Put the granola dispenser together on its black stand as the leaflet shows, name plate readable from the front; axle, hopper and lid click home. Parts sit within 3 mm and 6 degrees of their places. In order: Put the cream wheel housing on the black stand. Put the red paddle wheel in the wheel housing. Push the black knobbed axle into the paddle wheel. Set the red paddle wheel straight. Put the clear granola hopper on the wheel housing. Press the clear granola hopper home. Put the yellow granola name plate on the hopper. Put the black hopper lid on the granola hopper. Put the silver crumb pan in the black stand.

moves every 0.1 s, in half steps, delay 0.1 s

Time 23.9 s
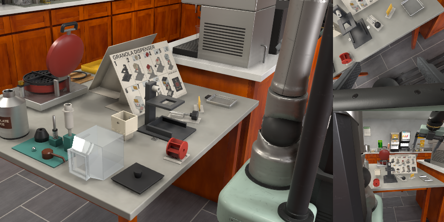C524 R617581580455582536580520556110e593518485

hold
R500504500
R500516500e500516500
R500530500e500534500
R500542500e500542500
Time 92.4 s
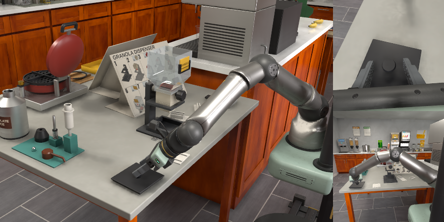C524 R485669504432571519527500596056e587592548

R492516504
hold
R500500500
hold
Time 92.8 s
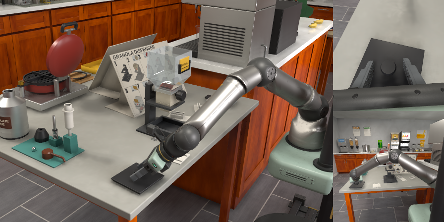C524 R484671505432571519527500596056e586593548

R500500500500500500460
R500500500500500500460
R500500500500500500465
hold
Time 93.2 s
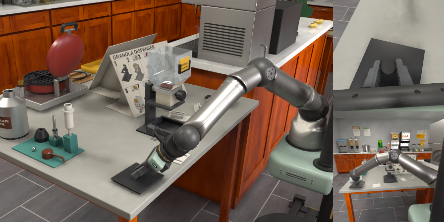C524 R484671505432571519527500596029e586593548

R500496500
R501476503
R503450505
R509426518499498502500
R513412532
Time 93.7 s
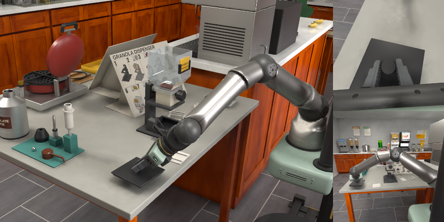C524 R485664506432571519527500596029e587590550

R515402539
R514402540501500503500
R515402543501498503500
R514402547501498503500
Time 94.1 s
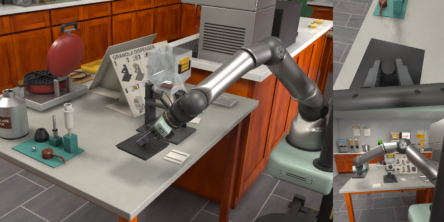C524 R488640516430569518525500597029e596574560

R513406549
R514406547501500503500
R513406551501498503500
R514408553
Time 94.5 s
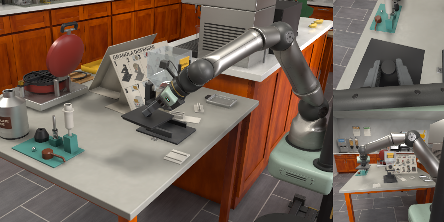C524 R491619527428568518524500597029e605564569

R513408555
R513410557500498500500
R514412559
R515414564
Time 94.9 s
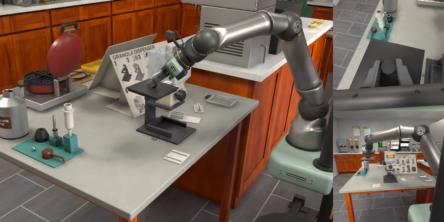C524 R494599539428568517523500597029e613557578

R514420566501498498500
R516424573499498497500
R520432580
R522444585499500497500
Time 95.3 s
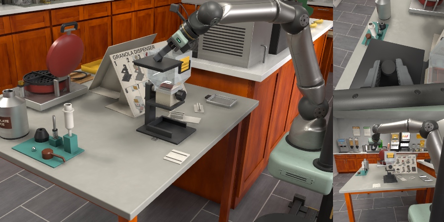C524 R498582556429568516522500598029e621553585

R528466592499498496500
R533486597
R536504594
R533518585501498498500
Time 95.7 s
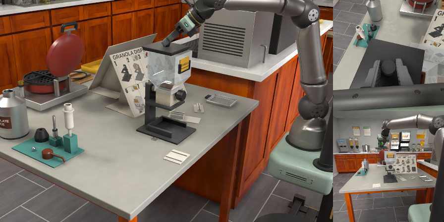C524 R505578576430570515521500598029e633549591

R526520568
R516512546
R507506523
hold
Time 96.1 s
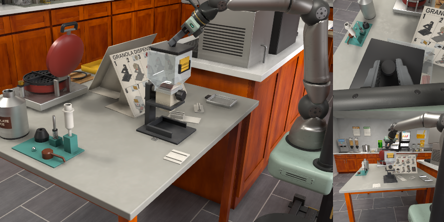C524 R509581587430570514520500598029e639547592

hold
hold
R496502518
R492504537
R490508543
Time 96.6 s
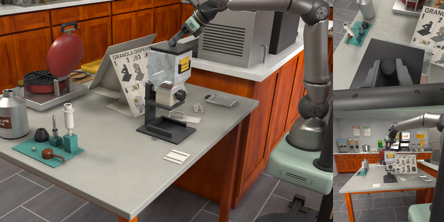C524 R509581589430570514520500598029e639547592

R491512535
R495514522501502498500
R499516508
R500518500500500500500
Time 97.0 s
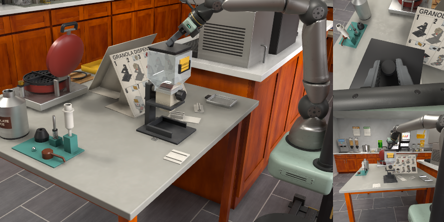C524 R507584596431571515520500598029e638548593

R500516500
R500510500
hold
hold
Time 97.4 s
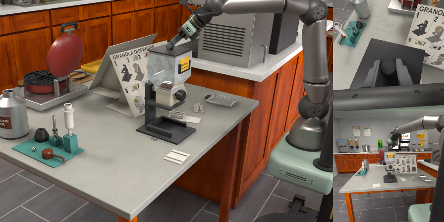C524 R507586596431570515520500598029e638547593

R500510500
R500516500
R498520499
R498524499
R498524499
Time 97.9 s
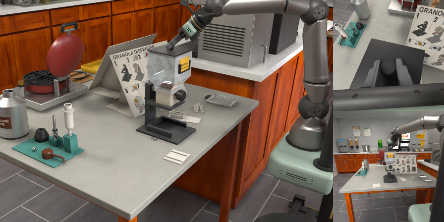C524 R507587597430569515520500598029e638547593

R498522499
R498514499
R501506498
R501500498
